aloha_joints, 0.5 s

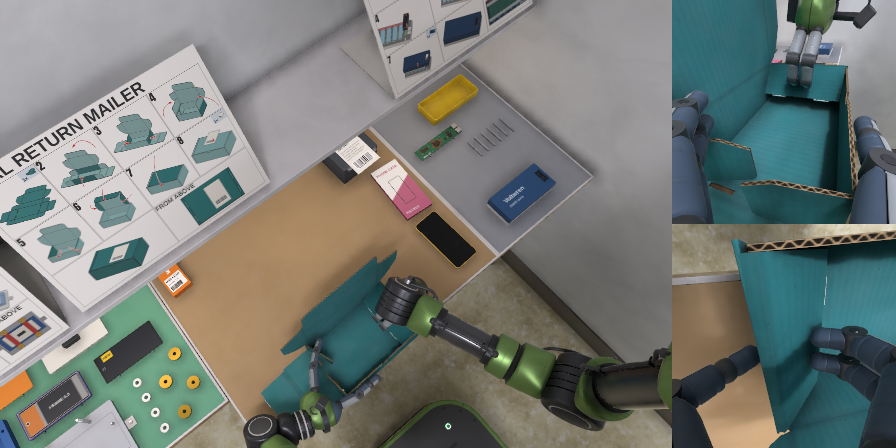R joints -21 -1 88 -30 -92 -70, 453 -120 839, 10 17 -98, -5 98 17, 39, tips 0 -27 129, 12 29 131, -12 28 131. L joints 10 5 51 65 -107 -42, 427 47 873, 37 -92 -11, -92 -35 -14, 126, tips 0 75 146, 12 -74 146, -12 -73 147. Torso joints 757. Base. Camera 267 145 2052, 34 -23 -91, -62 -78 -4
[0.170, 0.086, 0.899, 1.133, -1.863, -0.736, 1.00, 0.000, 0.075, 0.146, 0.012, -0.074, 0.146, -0.012, -0.073, 0.147, -0.360, -0.019, 1.544, -0.529, -1.607, -1.214, 0.31, 0.000, -0.027, 0.129, 0.012, 0.029, 0.131, -0.012, 0.028, 0.131, 0.757, 0.000, 0.000, 0.000]

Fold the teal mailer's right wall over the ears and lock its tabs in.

[0.175, 0.123, 0.840, 1.107, -1.885, -0.799, 1.00, 0.000, 0.075, 0.145, 0.012, -0.074, 0.146, -0.012, -0.072, 0.147, -0.401, -0.070, 1.506, -0.621, -1.449, -1.043, 0.26, 0.000, -0.024, 0.128, 0.012, 0.026, 0.130, -0.012, 0.023, 0.131, 0.757, 0.000, 0.000, 0.000]
